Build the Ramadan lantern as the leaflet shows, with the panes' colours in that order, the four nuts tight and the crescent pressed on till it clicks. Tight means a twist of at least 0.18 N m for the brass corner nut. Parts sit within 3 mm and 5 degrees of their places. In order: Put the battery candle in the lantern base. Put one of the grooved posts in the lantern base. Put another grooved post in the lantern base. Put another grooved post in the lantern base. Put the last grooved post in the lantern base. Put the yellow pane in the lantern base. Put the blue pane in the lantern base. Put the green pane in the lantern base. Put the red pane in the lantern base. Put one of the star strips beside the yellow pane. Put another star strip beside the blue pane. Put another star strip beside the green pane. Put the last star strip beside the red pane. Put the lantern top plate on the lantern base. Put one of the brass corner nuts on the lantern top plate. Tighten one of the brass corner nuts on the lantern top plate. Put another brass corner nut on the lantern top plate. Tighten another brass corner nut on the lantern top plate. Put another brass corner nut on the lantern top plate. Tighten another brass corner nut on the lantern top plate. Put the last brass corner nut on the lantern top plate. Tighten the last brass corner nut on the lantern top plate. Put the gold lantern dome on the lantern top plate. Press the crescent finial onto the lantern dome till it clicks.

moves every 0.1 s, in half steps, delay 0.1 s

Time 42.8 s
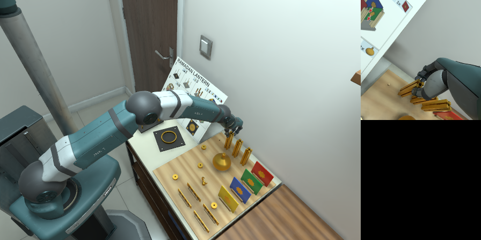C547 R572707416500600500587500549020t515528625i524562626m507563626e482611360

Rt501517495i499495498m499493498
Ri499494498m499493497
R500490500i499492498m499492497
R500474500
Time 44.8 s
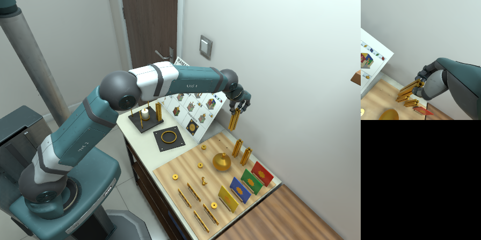C547 R569663412500600500588500548017t515530624i524562625m506563625e470590353

B482500504
B472500506
B463500507
B455500509
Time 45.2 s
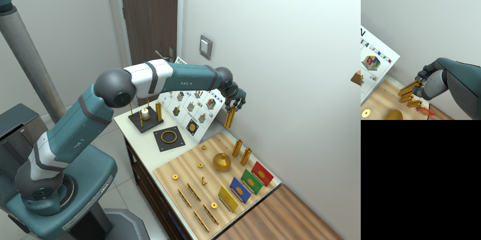C547 R563664417500600500587500549017t515530624i524562625m506563625e465590357

B447500510
B441499512
B435499513
B431499513
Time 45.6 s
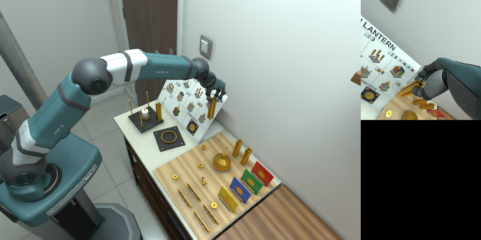C547 R543664432500600500586500552017t515530624i524562625m506563625e446590369

B428499512
B426499514
B426499514
B427499514
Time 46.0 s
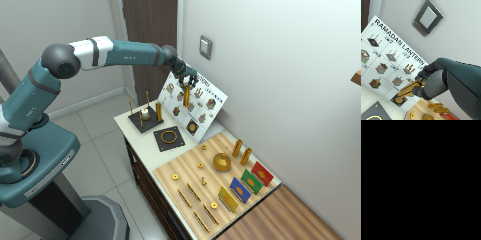C547 R514664452500600500584500555017t515530624i524562625m506563625e420590386

B430499513
B433499512
B438499511
B444500510
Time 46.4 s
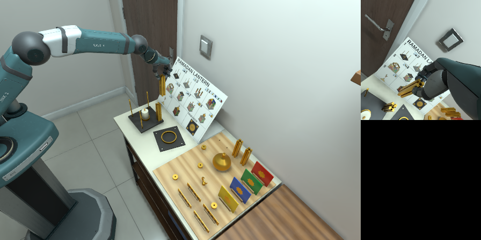C547 R484663472500600500581500558017t515530624i524562625m506563625e393590402

B453500508
B460500508
B469500507
B478500505
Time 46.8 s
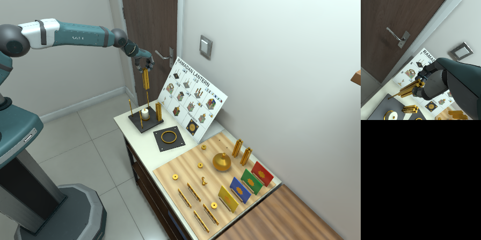C547 R463663484500600500580500560017t515530624i524562625m506563625e374590412

B488500503
hold
hold
hold
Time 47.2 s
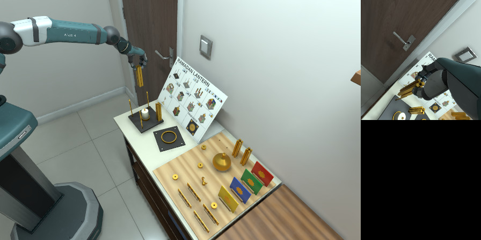C547 R456663488500600500579500561017t515530624i524562625m506563625e368590415

hold
hold
R507486495500502500500
R516478490
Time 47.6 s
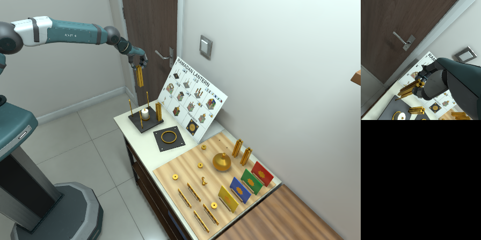C547 R456663488500600500579500561017t515530624i524562625m506563625e368590415

R531492482501506498500
R542518476503510500500
R535534480
R519534487
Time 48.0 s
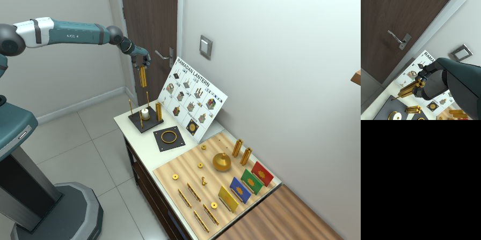C547 R462663485500600501582499557017t515530624i524562625m506563625e370592415

R504520495
R500506497
hold
hold
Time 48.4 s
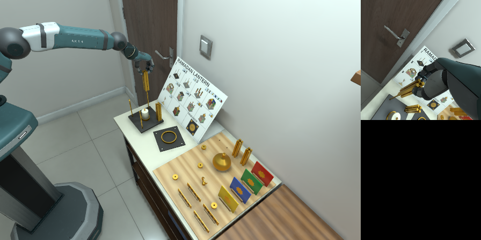C547 R464667484500600501583499556017t515530624i524562625m506563625e372594415

R501506498500502500500
R501514498
R501516498
R500514500500500500500
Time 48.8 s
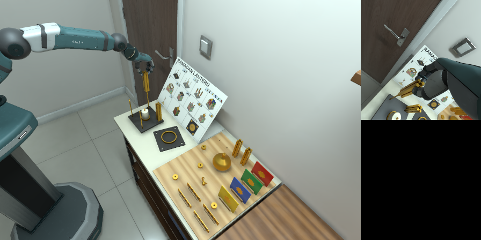C547 R465669484500600501583499556017t515530624i524562625m506563625e373594415

R500510500
R500510500
hold
R498502499
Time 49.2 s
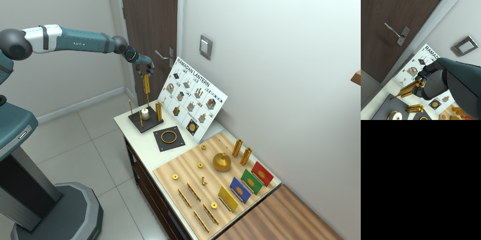C547 R465672484500600501583499556017t515530624i524562625m506563625e373595415

hold
hold
hold
Rt500514496i498492497m500492497
R500508500
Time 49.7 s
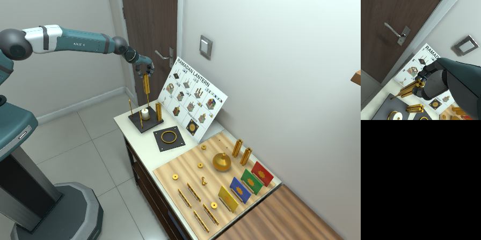C547 R465672484500600501583499556017t515530624i524562625m506563625e373595415

R500526500
R500546500
R500560500
R498568499
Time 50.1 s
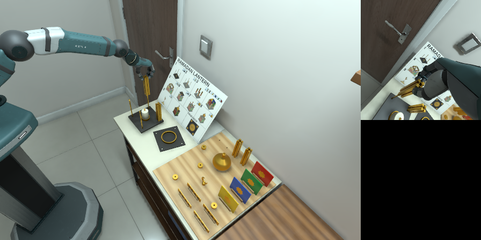C547 R465677484500600501583499556017t515530624i523561625m506563625e374597416

R498570499
R500570500
R500570500
R500562500
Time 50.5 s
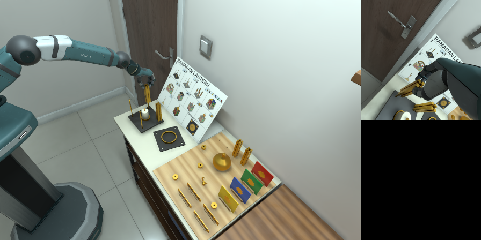C547 R465691484500600501583500556017t515530624i523561625m506563625e377603418

R498550499
R498534499
R498524499
R498514499
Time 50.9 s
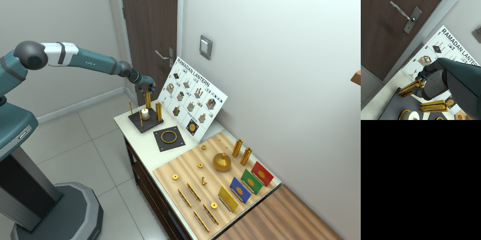C547 R465702484500600501583500556017t515530624i523561625m506563625e379608419

hold
hold
hold
Rt500507498i500496499m500496498
R500498500t500501500i500500501m500499500
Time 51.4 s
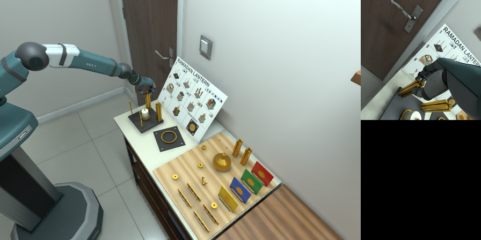C547 R465704484500600501583499556017t515530624i523561625m506563625e380609420

Rt500498500i500502500m500502500
R500494500t500496500i500504500m500504500
R498478499t500495500i500507500m500506500
R498460499i500506500
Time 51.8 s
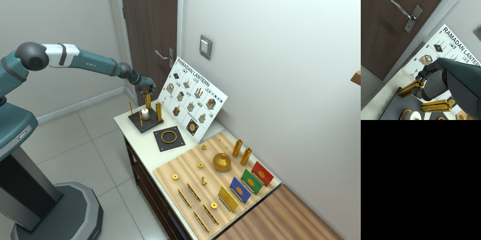C547 R465703484500600501583499556024t514527624i524565625m507566625e380608420

R501446498
R507442492
R526452467497500497500
R545468441491498495500t501500500
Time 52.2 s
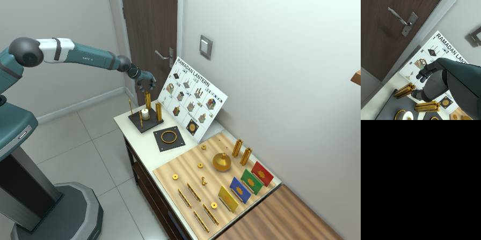C547 R466692483500600501583499556031t514524624i524570625m507570625e378604418

R560482425490498494500
R564492420490498494500
R564496420488498492500
R562496419488498492500
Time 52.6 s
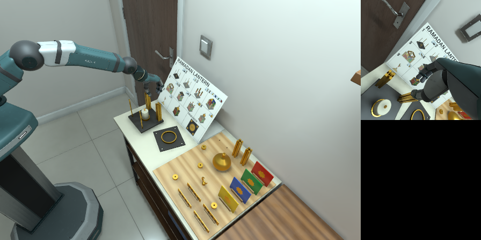C547 R477689468505600494582500557031t515524624i524570625m507570625e381603412

R561500420490498494500
R554504428490498494500
R536518452494498495500
R518528476
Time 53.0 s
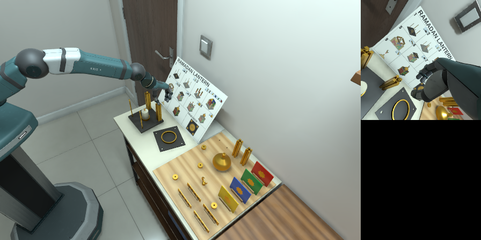C547 R489690453509599487581500558031t515524624i524570625m507570625e386607407

R506522490498500499500
hold
hold
hold
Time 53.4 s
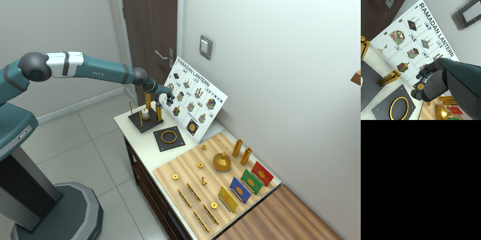C547 R491693451510599486581500558031t515524624i524570625m507570625e388610406

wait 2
R500500500 B502500500
B509500500
B519500499
B530500498
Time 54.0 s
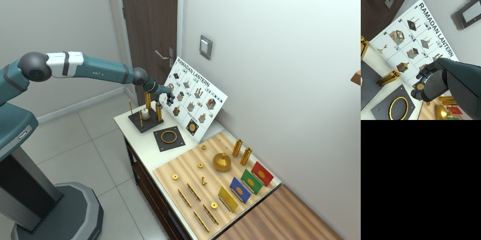C547 R491693451510598486581500558031t515524624i524570625m507570625e389610405

B540500498
B549500497
B556500497
B562500497
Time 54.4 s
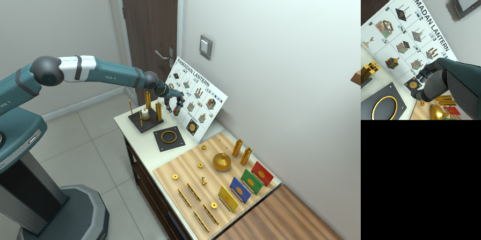C547 R506693443510599486581500558031t515524624i524570625m507570625e403610399

B567500497
B571500496
B573500496
B573499496
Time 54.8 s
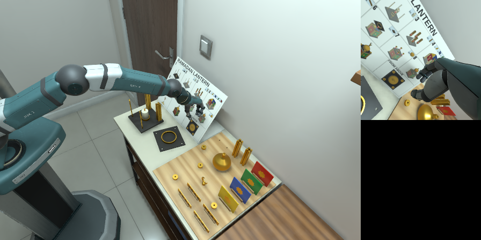C547 R531693431510599486582500557031t515524624i524570625m507570625e427610387

B571499496
B567500497
B563500499
B557500498
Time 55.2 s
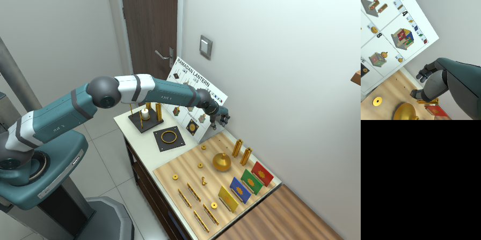C547 R558693416510599486583500556031t515524624i524570625m507570625e454610374

B550500497
B542500498
B532500498
B521500499
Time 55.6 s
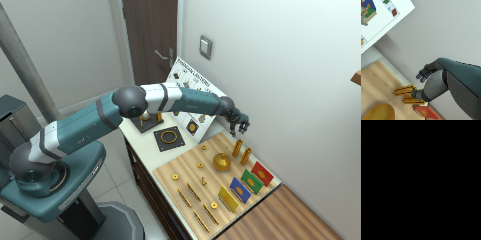C547 R578693406509599486583500556031t515524624i524570625m507570625e473610364

B510500500
hold
hold
hold
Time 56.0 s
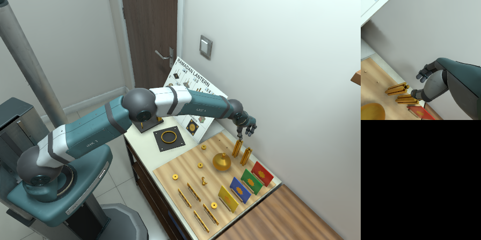C547 R583693403509599486583500556031t515524624i524570625m507570625e479610362

hold
hold
hold
R490516502
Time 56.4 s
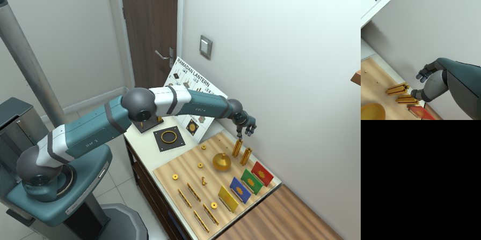C547 R583693404509599486583500556031t515524624i524570625m507570625e478610362

R483536504500498500500
R486550504
R493552502
R500546500
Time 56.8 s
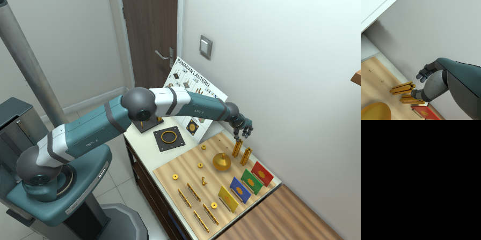C547 R580699404510599486582500557031t515524624i524570625m507570625e478611363

R500534500
R500516500
R498506499
hold
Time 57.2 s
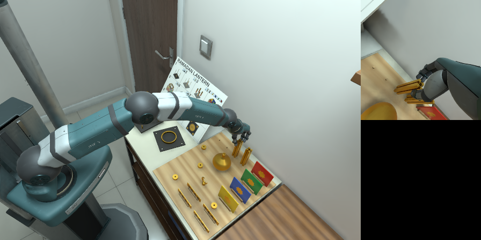C547 R580706404510599486582500557031t515524624i524570625m507570625e480615363

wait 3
Rt500505500i500495500m500495500
hold
Ri500495500m500495500
Rt500504500i500495500m500495500
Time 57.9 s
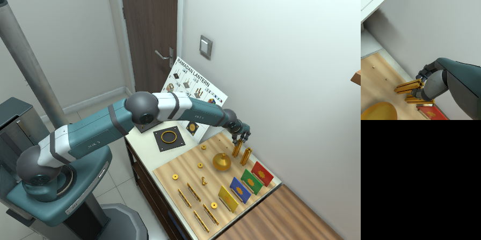C547 R580706404510599486582500557024t515527624i524566625m507566625e480614363

Rt500504500i500495500m500495500
Rt500499500i500497500m500497500
Rt500505499i500498499m500498499
Rt501512496i499496498m499496497
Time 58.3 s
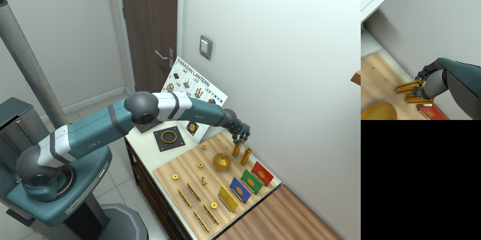C547 R580706404510599486582500557020t515528625i524562626m507562626e480614363

Rt501517495i499494498m499494497
Ri499493498
R500490500i499492498m500493498
R500474500m500493497
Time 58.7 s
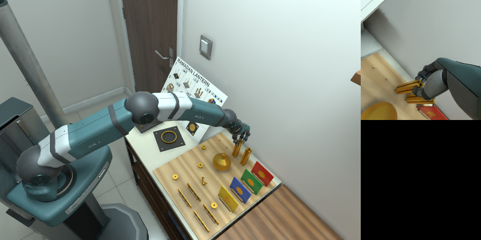C547 R580707404510599486582500557017t515530624i524563625m506562625e480614363

R498458499
R496448499
R486436498
R469426497
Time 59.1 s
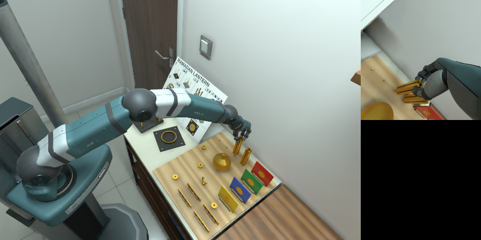C547 R580699404510599486582500557017t515530624i524562625m506562625e478610363

R450414494500498500500
R437408490
R433408489499496502500
R433410489
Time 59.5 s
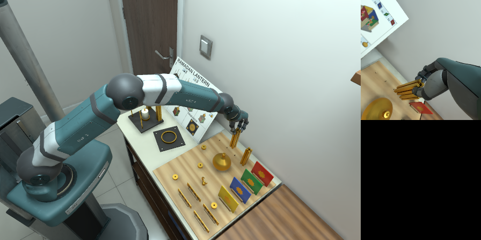C547 R571683403510599486582499557017t515530624i524562625m506562625e470595360

R434412491499496502500
R436414492
R446438495
R463480497
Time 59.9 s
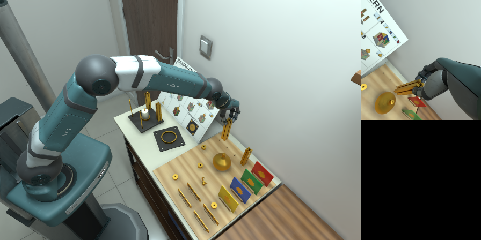C547 R558665401511598486580499559017t515530624i524562625m506562625e456580356

R481508497499498502500
R493510499
hold
hold
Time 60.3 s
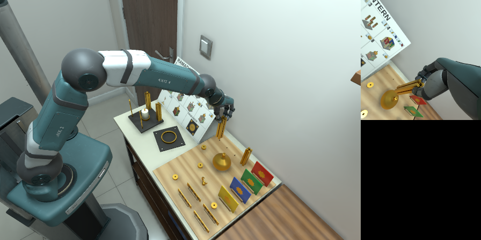C547 R553664401511598486580500560017t515530624i524562625m506562625e452576354

hold
B498500500
B491500500
B480500500
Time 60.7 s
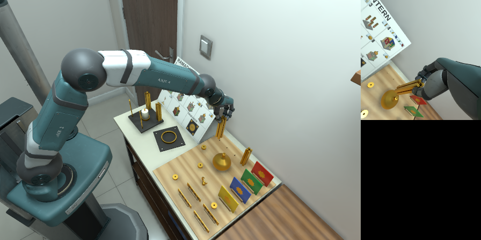C547 R552664401510598486580500560017t515530624i524562625m506562625e452576355

B469500500
B459500500
B450500500
B443500500
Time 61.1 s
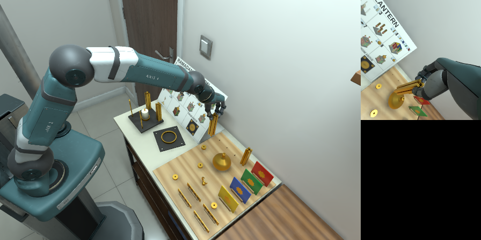C547 R542664406510598486580500560017t515530624i524562625m506562625e442576360

B436500500
B432500500
B429500500
B428500500
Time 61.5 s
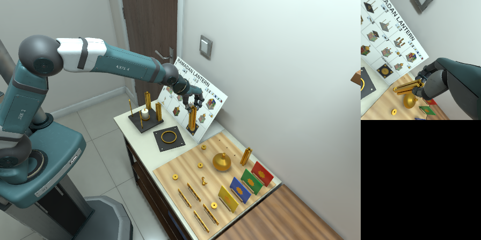C547 R520664417510598486580500560017t515530624i524562625m506562625e419576370

B428500500
B430500500
B435500500
B442500500
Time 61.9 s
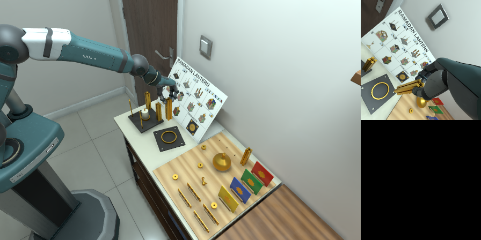C547 R493664429510598486580500560017t515530624i524562625m506562625e393576383

B448500500
Ri499491497m500494498 B456500500
B466500500
B477500500
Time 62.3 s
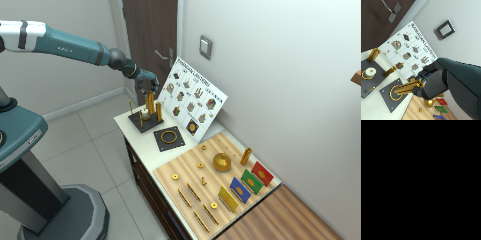C547 R473663439511598486580500560017t515530624i524562625m506562625e373576392

B488500500
hold
hold
hold
